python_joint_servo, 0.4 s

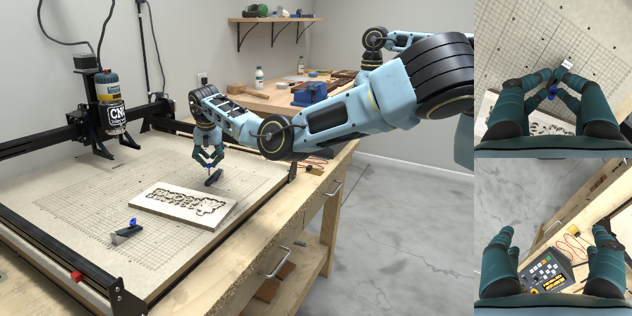R joints 90 -3 -84 45 -94 94 138, 570 13 209, 0 0 -100, 0 100 0, 112, tips 19 -66 131, 19 66 131, -19 66 131, -19 -66 131. L joints 45 32 6 50 29 -84 53, 598 508 78, 32 -6 -95, -22 -98 -1, 0, tips 19 7 130, 19 -9 129, -19 -14 131, -19 12 131. Torso joints 767. Camera -309 599 481, 90 -18 -40, -20 -98 0
right.servo_j([1.571, -0.047, -1.461, 0.793, -1.649, 1.649, 2.407])
right.gripper.move(0.112)
right.move_thumb(0.019, -0.066, 0.131)
right.move_index(0.019, 0.066, 0.131)
right.move_middle(-0.019, 0.066, 0.131)
right.move_ring(-0.019, -0.066, 0.131)
left.servo_j([0.781, 0.561, 0.108, 0.866, 0.504, -1.473, 0.925])
left.gripper.move(0.000)
left.move_thumb(0.019, 0.007, 0.130)
left.move_index(0.019, -0.009, 0.129)
left.move_middle(-0.019, -0.014, 0.131)
left.move_ring(-0.019, 0.012, 0.131)
torso.move(0.767)

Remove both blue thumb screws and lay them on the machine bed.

left.servo_j([0.785, 0.563, 0.108, 0.875, 0.504, -1.486, 0.928])
left.move_thumb(0.019, 0.004, 0.128)
left.move_index(0.019, -0.005, 0.128)
left.move_middle(-0.019, -0.006, 0.128)
left.move_ring(-0.019, 0.004, 0.128)
